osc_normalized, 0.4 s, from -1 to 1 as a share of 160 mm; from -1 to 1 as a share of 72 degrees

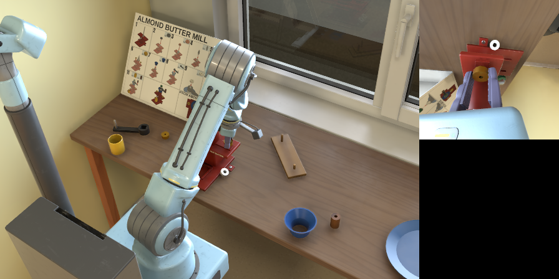R 503 111 127, -4 11 -99, -93 -36 0, 27. Camera -475 -620 1295, 56 46 -68, 58 -81 -7

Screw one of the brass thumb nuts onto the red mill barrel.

[0.007, 0.069, -0.001, 0.001, 0.000, -0.690, 0.97]
